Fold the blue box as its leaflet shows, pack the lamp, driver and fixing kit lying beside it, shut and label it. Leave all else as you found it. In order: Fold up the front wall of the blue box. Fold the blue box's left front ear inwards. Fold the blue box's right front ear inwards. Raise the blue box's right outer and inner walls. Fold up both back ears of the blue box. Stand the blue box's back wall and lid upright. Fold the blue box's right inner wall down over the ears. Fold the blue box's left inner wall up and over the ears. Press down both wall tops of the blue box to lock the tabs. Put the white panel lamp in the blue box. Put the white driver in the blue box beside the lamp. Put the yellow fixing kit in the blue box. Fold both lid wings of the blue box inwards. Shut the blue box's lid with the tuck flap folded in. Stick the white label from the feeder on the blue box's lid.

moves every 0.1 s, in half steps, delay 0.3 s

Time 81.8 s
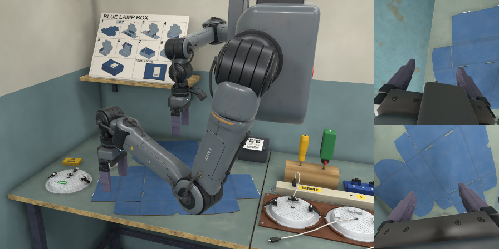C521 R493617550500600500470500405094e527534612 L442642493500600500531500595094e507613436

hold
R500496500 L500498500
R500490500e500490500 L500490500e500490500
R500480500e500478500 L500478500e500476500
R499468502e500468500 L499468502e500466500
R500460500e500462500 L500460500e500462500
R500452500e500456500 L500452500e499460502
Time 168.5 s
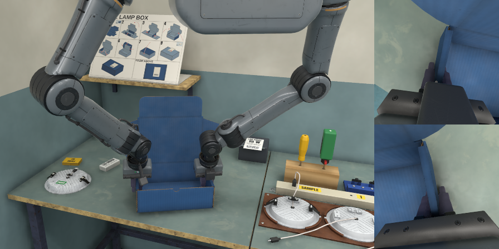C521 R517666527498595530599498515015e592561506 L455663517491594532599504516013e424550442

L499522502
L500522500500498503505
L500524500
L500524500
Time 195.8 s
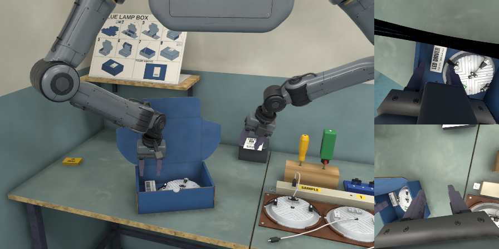C521 R554626535472590533596529500050e643537483 L466644521490598516599507515048e415546459

L410492472501442498500
L409494477503442500503
L408494478503442500500
L406494477504442498504e553476432
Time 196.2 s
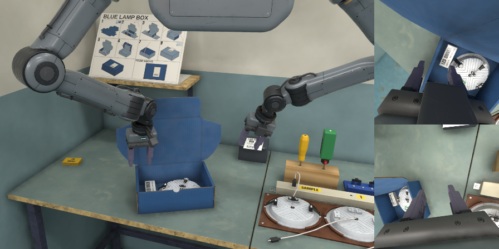C521 R554626535472590533596529500050e643536483 L453637516487598514590506544054e414538446

L408494475504442498500e563484443
L406494477504442501503e576498455
L409494477503442500500e586510471
L406494477503444500503
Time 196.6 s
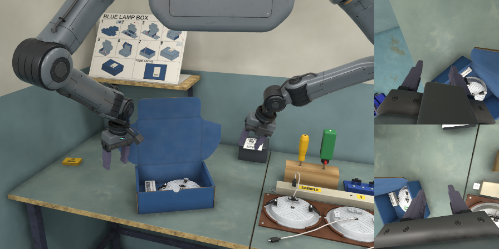C521 R554626535472590533596529500050e643537483 L433635511483598510562503579061e426533431

L405494478503444500500
L411496484503446500500
L428504528503466505500
L445514579501490511500e447540558
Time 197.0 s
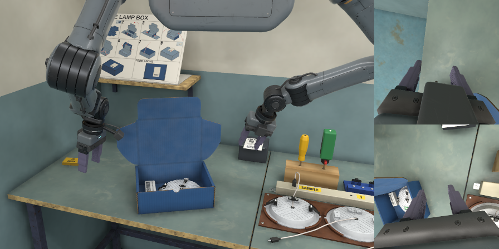C521 R554626535472590533596529500050e643536483 L413634506481598504522501598067e445538428

L448516606500500516500
L449514607500500516500
L453516603501500514500
L453516603501500514500
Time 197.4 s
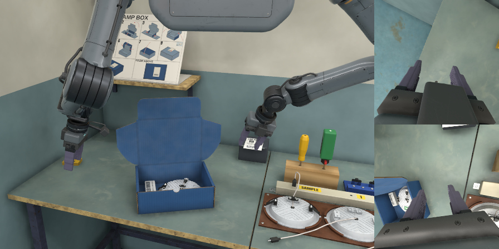C521 R554626535472590533596529500050e643537483 L399637519474597502507500600067e440547441

L452516604503502515500
L452516604503502515500e443512596
L456520602502500513500e453510603
L461522603501500511500
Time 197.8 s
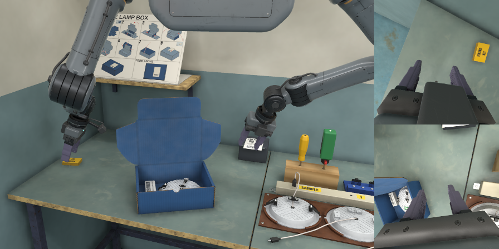C521 R554626535472590533596529500050e643536483 L388640542463593502507500600067e426553460

L470532604502500510500
L482542601502500507500
L491558580
L497570561
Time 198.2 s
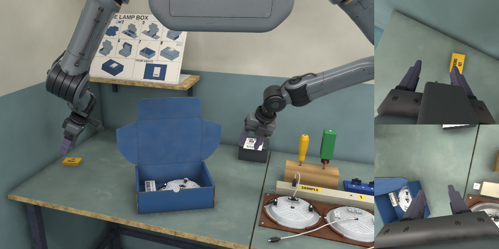C521 R554626535472590533596529500050e643537483 L379646565455589503507500600067e419555484

L501552535500502500500
L504520514
L501506498500500500500
hold
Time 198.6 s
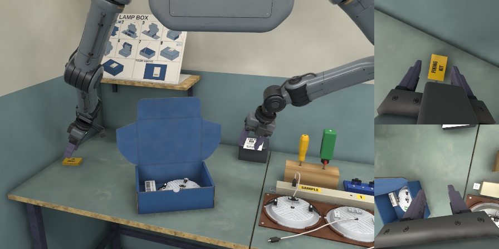C521 R554626535472590533596529500050e643537483 L377658579453588503507500600067e423554508

hold
L501516498500498500500
L498536496500496500495
L497540497500496500500
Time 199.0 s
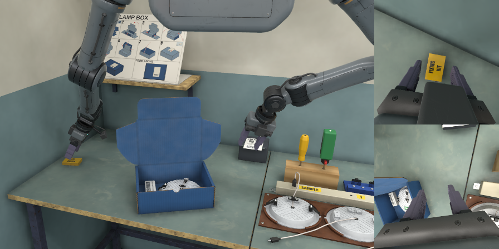C521 R554626535472590533596529500050e643537483 L377659579453588503507500600067e423554509

L496530499
L496516499
hold
hold
